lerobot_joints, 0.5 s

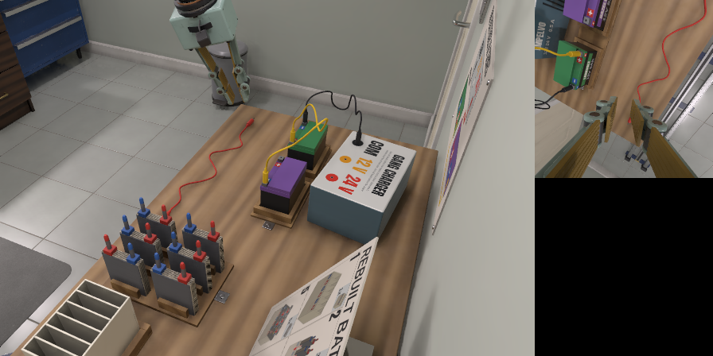R joints 24 41 118 111 -6 28, 730 -349 175, 26 -22 -94, -23 93 -28, 27. Torso joints 229. Base. Camera -142 -784 715, 71 28 -64, 38 -92 2
{"j1.pos": 24.2, "j2.pos": 41.2, "j3.pos": 117.8, "j4.pos": 111.5, "j5.pos": -5.7, "j6.pos": 27.6, "grip.pos": 15, "t1.pos": 228.7, "forward.pos": 0.0, "left.pos": 0.0, "turn_left.pos": 0.0}

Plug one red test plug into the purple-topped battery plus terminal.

{"j1.pos": 27.8, "j2.pos": 47.4, "j3.pos": 116.1, "j4.pos": 129.7, "j5.pos": 14.4, "j6.pos": 27.6, "grip.pos": 15, "t1.pos": 228.7, "forward.pos": -0.1, "left.pos": 0.0, "turn_left.pos": 0.0}
